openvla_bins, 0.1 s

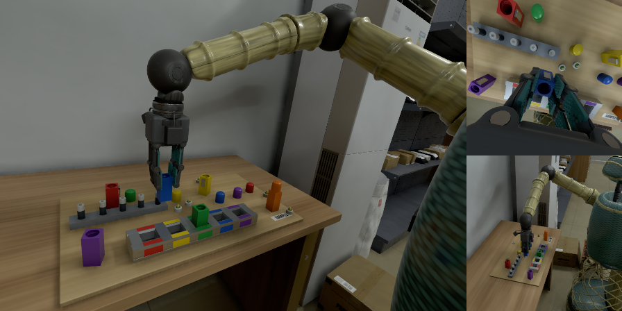R -158 51 543, -13 94 31, 83 -7 56, 27. Camera 355, 13 -94 -30

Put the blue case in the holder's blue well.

145 122 125 128 128 128 42
